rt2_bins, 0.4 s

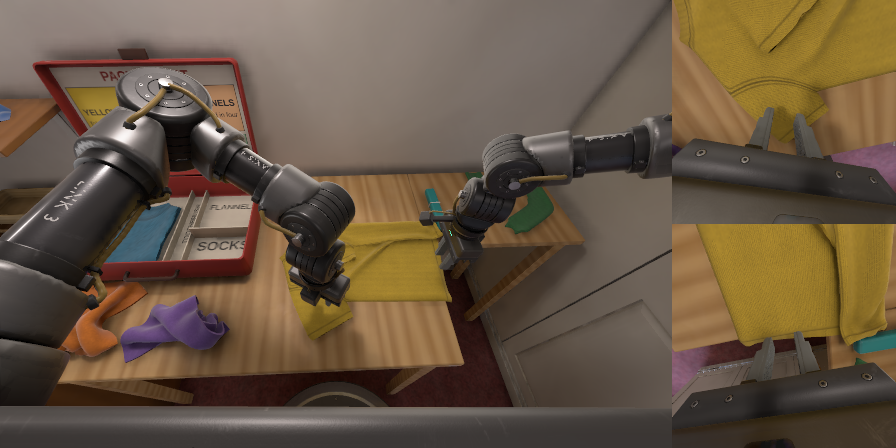R 462 -262 62, 0 6 -100, 100 5 1, 29. L 363 32 62, 8 0 -100, -47 -88 -4, 29. Base. Head 0 52. Camera 125 0 628, 62 0 -79, 0 -100 0

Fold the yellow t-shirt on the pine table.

0 106 132 122 124 128 129 189 115 126 123 129 134 86 188 128 128 128 128 128
